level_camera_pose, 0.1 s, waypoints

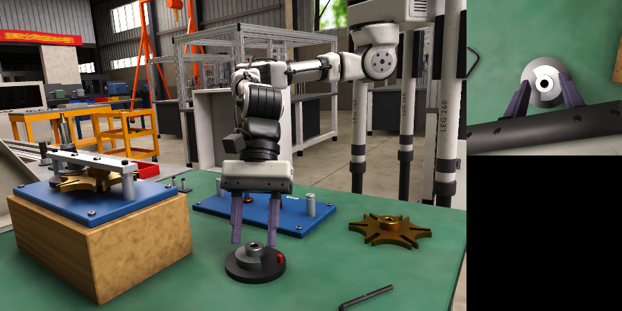R 15 242 486, -14 89 -43, -96 -1 30, 46. Base. Camera 1091, -2 22 98, 100 7 0
R504561372486589457404499530046 B500500500

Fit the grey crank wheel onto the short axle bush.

R504563372486589457405500530046
